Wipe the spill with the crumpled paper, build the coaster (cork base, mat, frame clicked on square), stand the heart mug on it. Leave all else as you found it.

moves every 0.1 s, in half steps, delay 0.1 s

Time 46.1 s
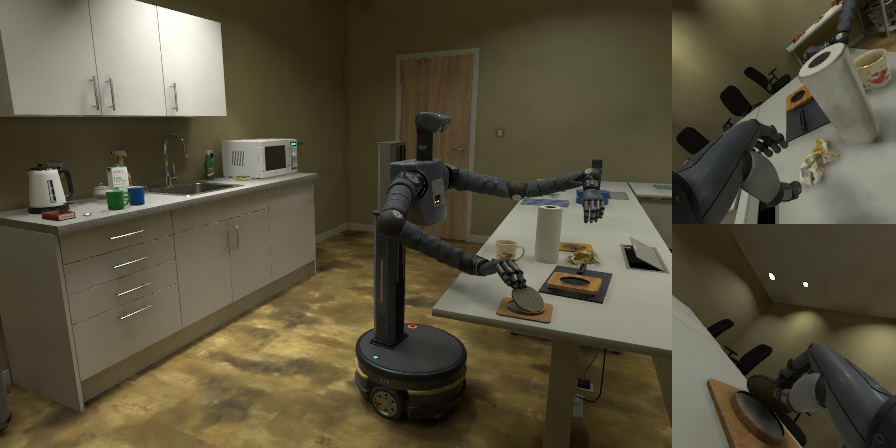C512 R644622587535553423530416455001t515538625i522554626m504554625r487550622l472551609e548580630 L761598714491597477537524590053t515487625i521420626m504419626r488419622l472417609e715577787

Rt500503499i500497499m500499500r500499500
Rt500499500i500501500m500501500r500501500l500501500
Rt500498500i500502500m500503500r500503500l500503500
Rt500497500i500504500m500504500r500504500l500504500
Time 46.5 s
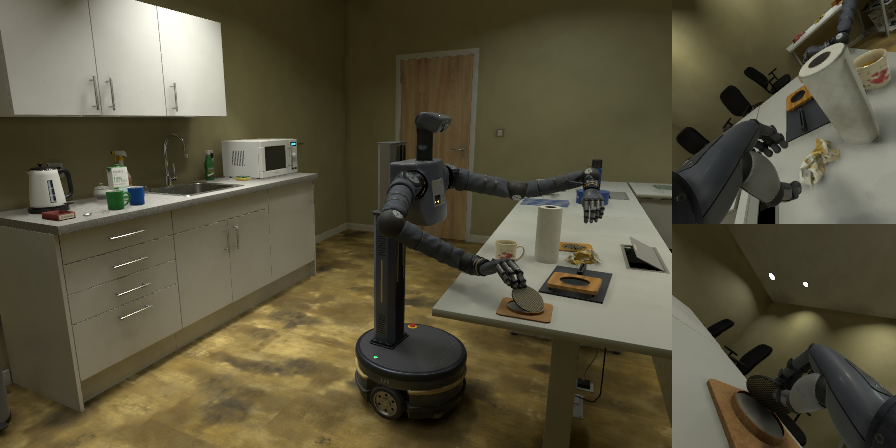C512 R644622587535553423530416455004t515536625i522556626m504554625r487551622l472551609e548580630 L761598714491597477537524590053t515487625i521420626m504419626r488419622l472417609e715577787

Rt500496500i500504500m500505500r500505500l500505500
Rt500493499i500508499m500507500r501509499l500509500
Rt500495499i500506499r500509499l500511500
Rt500497499r500508500l500508500
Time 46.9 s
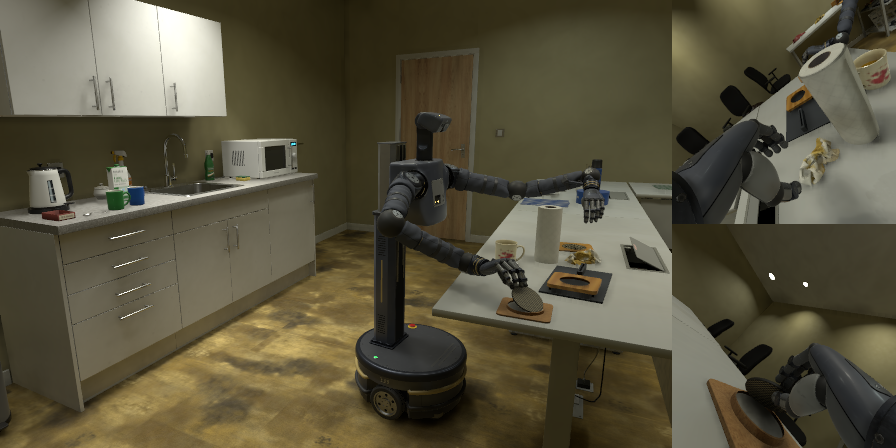C512 R643622587535553423530416455018t515530624i522563625m504562625r487561621l472563609e548580630 L761598714491597477537524590053t515487625i521420626m504419626r488419622l472417609e715577787

Ri500501500r500504500l500505500
Rt500501500
R499502502501500503500
R499504504505500504500
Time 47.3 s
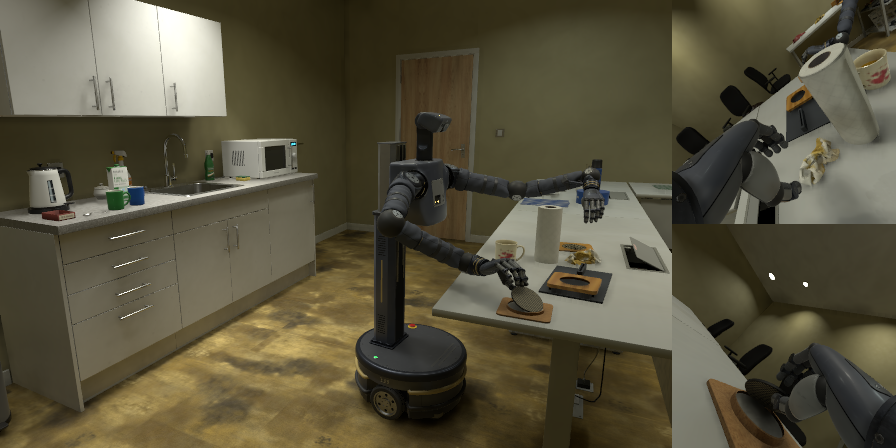C512 R643622587534554423531416454018t515530624i522564625m504563625r488564621l472566609e548580630 L761598714491597477537524590053t515487625i521420626m504419626r488419622l472417609e715577787

R500506506511500506500
R499508508513500506500
R497510509511500506500
R497514509511500504500
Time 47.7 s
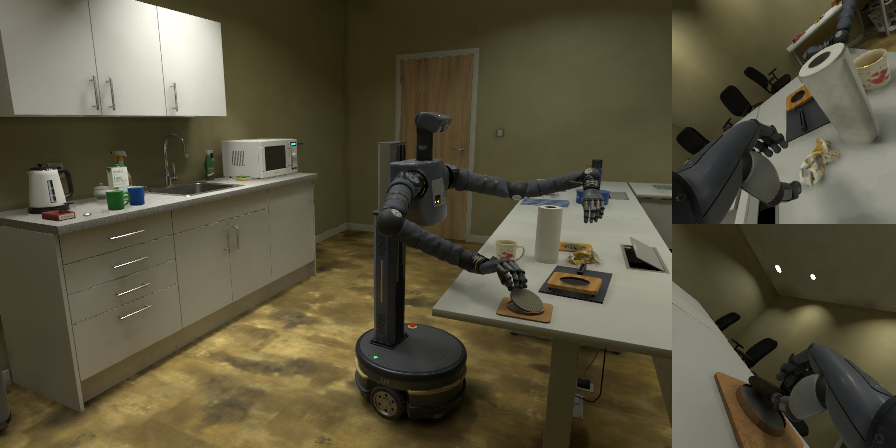C512 R643625589532562428534422447018t515530624i522564625m504563625r488564621l472566609e547579630 L761598714491597477537524590053t515487625i521420626m504419626r488419622l472417609e715577787

R497516508511500504500
R497516508509500503500
R499512510508500503500
R498508512508500503500
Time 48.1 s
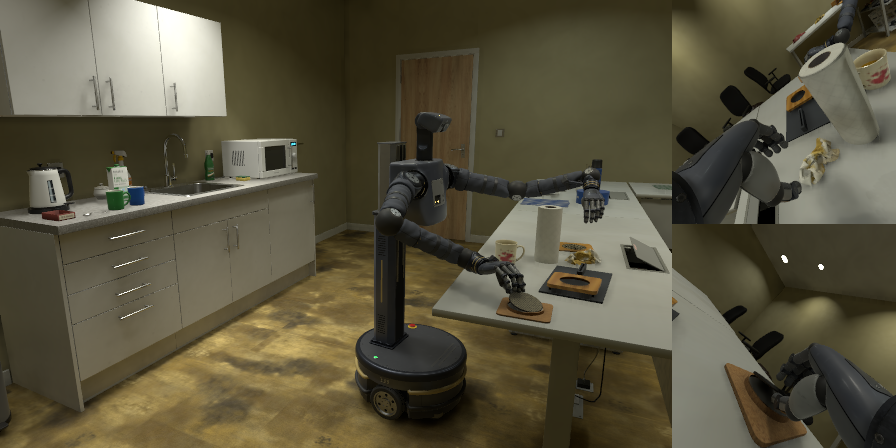C512 R642628591530568433536427442018t515530624i522564625m504563625r488564621l472566609e546579630 L761598714491597477537524590053t515487625i521420626m504419626r488419622l472417609e715577787

R496504513
R496500511
R497500508
hold
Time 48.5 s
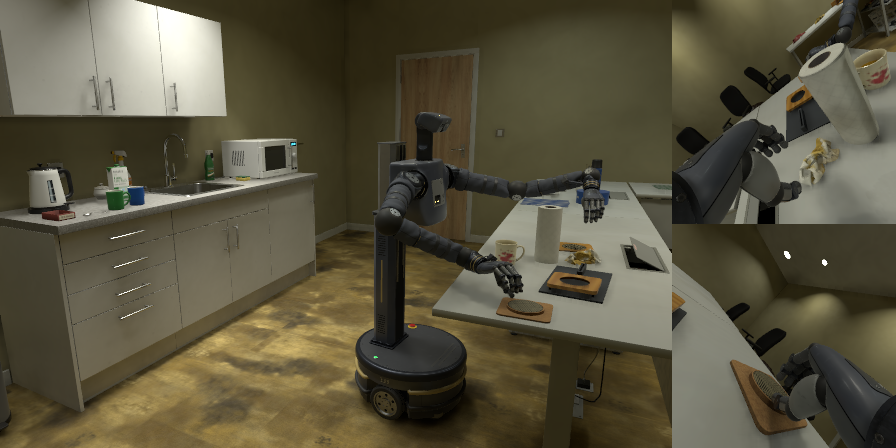C512 R642628593530569434536427441018t515530624i522564625m504563625r488564621l472566609e546578630 L761598714491597477537524590053t515487625i521420626m504419626r488419622l472417609e715577787

hold
hold
R499486502
R501472504
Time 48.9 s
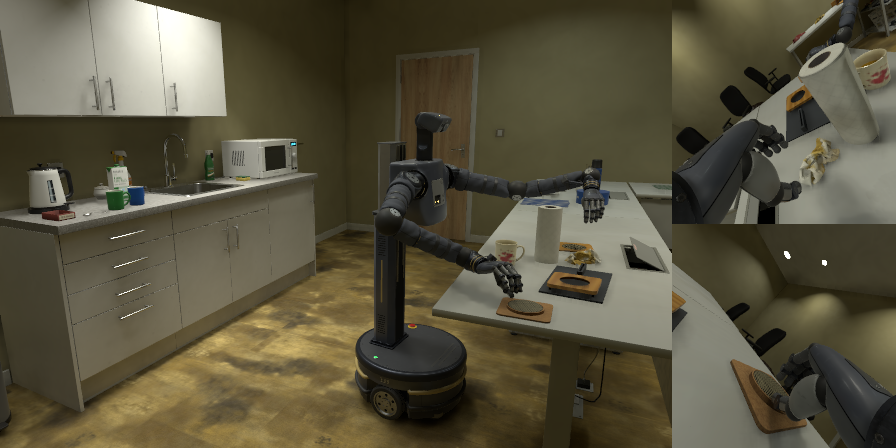C512 R642627594530569434536428441018t515530624i522564625m504563625r488564621l472566609e546578630 L761598714491597477537524590053t515487625i521420626m504419626r488419622l472417609e715578787

R505452510502498501500
R516440516506494502500e492472497
R547454518514488509500
R576476519520482515500
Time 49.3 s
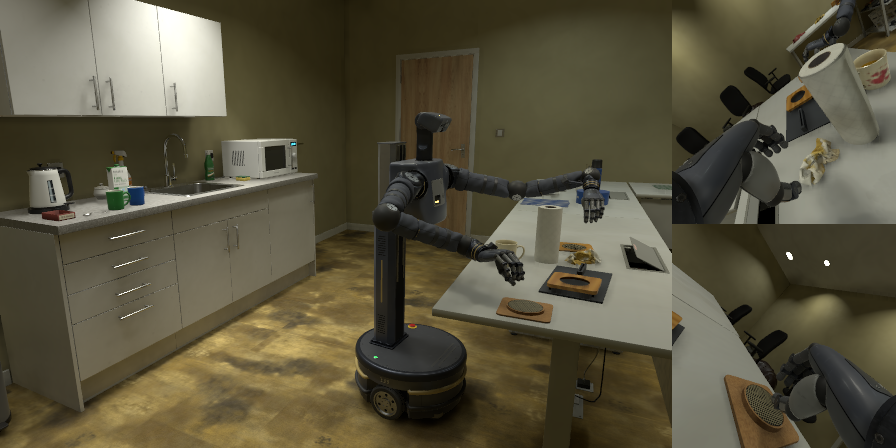C512 R646617597531573439541432439018t515530624i522564625m504563625r488564621l472566609e545574629 L761598714491597477537524590053t515487625i521420626m504419626r488419622l472417609e715577787

R591492518524480517500
R594500517524480517500
R594502517524478517500
R594500517524478517500e576492488
